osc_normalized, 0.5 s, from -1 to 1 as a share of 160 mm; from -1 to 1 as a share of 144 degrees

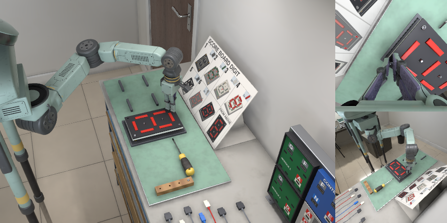R 763 30 66, 0 0 -100, -79 -61 -1, 7. Base. Camera 333 -1082 1115, 26 69 -67, 94 -34 0

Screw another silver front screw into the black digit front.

[0.004, 0.005, 0.008, 0.000, 0.001, 0.059, 0.63, 0.000, 0.000, 0.000]
